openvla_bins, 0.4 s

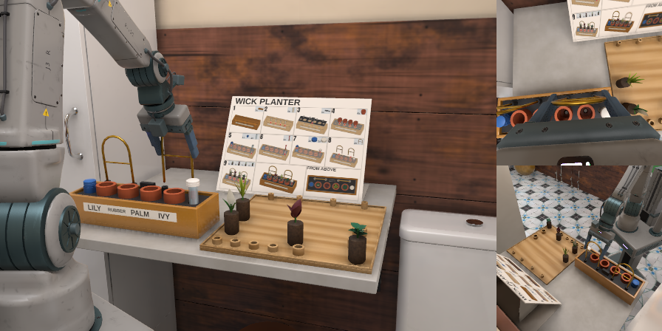R -171 -35 1127, 19 75 64, 93 8 -36, 85. Camera 427, -2 -97 -25

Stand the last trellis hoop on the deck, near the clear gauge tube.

129 138 132 125 125 128 174
